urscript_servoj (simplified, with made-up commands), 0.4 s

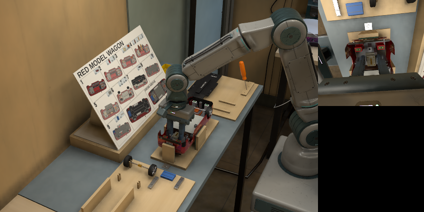R joints -31 15 -4 109 0 56 -63, 456 207 89, 1 -1 -100, 100 0 1, 29. Torso joints 369. Camera -48 1219 983, 40 -72 -57, -88 -48 -2
servoj([-0.5466, 0.2598, -0.0675, 1.9046, 0.0045, 0.9711, -1.0952])
rq_move(188)
set_torso([0.369])

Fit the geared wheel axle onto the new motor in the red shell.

servoj([-0.5440, 0.2400, -0.0652, 1.8728, 0.0106, 1.0245, -1.0904])
